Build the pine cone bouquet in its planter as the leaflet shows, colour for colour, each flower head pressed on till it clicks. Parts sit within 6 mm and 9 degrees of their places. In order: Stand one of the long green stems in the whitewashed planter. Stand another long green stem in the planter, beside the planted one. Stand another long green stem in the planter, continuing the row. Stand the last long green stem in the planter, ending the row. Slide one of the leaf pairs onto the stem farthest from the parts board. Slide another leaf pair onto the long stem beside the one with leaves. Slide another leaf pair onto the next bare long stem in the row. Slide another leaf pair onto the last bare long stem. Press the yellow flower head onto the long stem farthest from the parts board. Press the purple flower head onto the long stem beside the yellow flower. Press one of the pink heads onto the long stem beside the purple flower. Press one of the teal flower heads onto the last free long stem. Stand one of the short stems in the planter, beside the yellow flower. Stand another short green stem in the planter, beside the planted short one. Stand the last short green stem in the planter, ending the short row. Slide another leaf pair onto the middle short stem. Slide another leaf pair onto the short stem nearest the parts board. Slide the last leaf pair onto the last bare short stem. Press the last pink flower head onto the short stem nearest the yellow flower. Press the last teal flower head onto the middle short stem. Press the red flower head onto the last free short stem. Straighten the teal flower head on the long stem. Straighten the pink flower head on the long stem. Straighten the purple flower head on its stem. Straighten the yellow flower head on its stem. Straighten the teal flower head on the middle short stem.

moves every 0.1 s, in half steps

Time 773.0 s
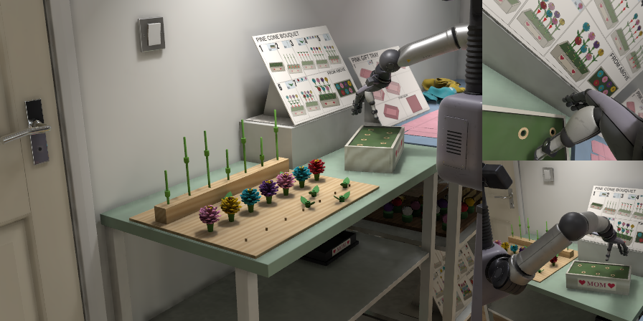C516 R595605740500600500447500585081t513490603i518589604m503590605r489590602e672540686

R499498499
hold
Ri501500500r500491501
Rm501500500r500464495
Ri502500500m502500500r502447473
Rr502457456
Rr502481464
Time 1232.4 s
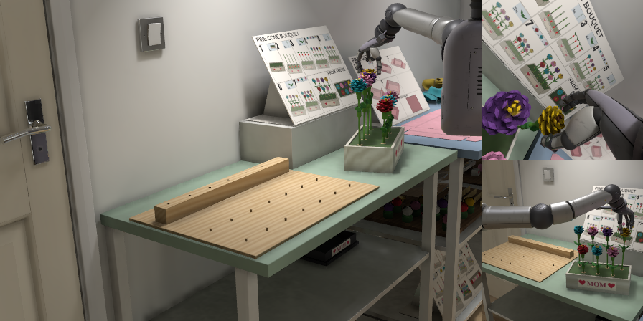C516 R600572749507599511430497571056t513505605i520574605m505573606r492534555e641539661

R500512497
hold
hold
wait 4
R501498496
hold
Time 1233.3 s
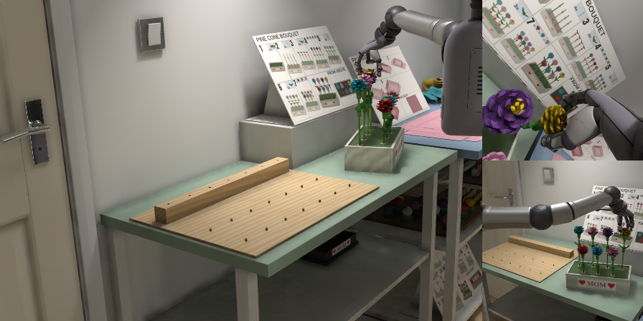C516 R600573749507599511430497571056t513505605i520574605m505573606r492534555e642540661

hold
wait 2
Rt500504500i500494500m500495500
hold
Rt500504500i500494500m500495500
Rt500504500i500495500m500495500
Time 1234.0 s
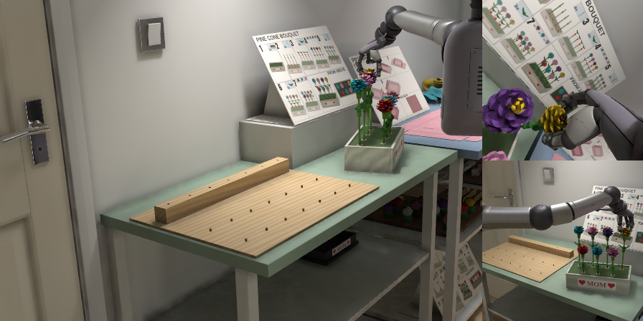C516 R600573749507599511430497571048t513508605i520568605m505569606r492534555e642540661

Rt500504500i500495500m500495500
Rt500499500i499500500m500494500
Rt500501500i499499500m500499499
Rt500507500i499498500m500498499
Rt501513499i500495500m500497499r500500498
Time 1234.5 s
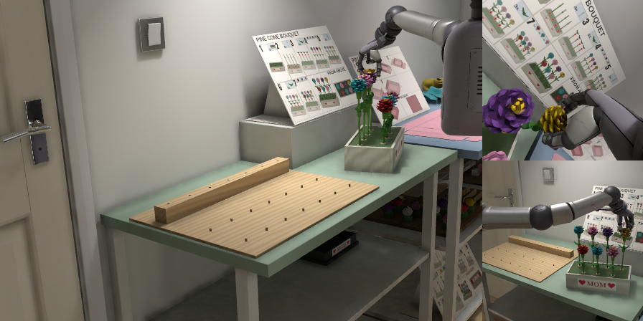C516 R600573749507599511430497571045t513509605i520567605m505565605r492534555e642540660

Rt501513499i500494500m500495499
Rt501513498i500493499m500494498r500500497
Ri499492499m500493499
Rt500512499r500500498
Ri499493499r500500498
hold
Rr500500498
Rt501511499i499495500m500495499r500500498
Rt501509499i500496500m500496499r500501498
R498500496t501508499m500497499
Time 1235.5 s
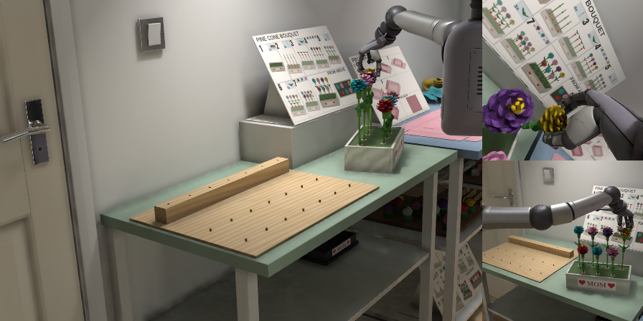C516 R600573749507599511430497571043t513509605i520566606m505564606r492534548e642540661

Rt500507499i500496499r500501500
R500500494t500506499i499497499m501498499
R502500489t500505500r500500501
R506500484r500500502
R506498484t500505500m500498500
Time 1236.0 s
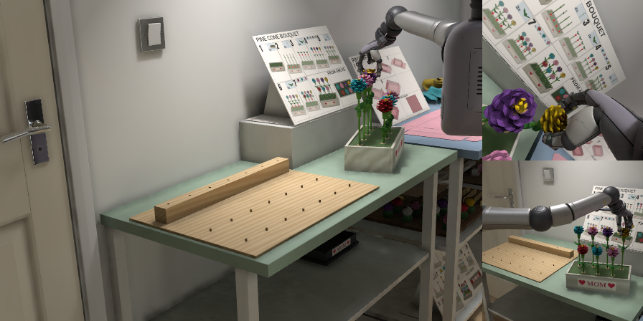C516 R600573748507599511430497571044t513508604i520566605m506565605r492535549e643541660

Rt500505500i500498500r500500502
hold
hold
Rr500500501
R500500497
Rt500504500
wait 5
R498500496
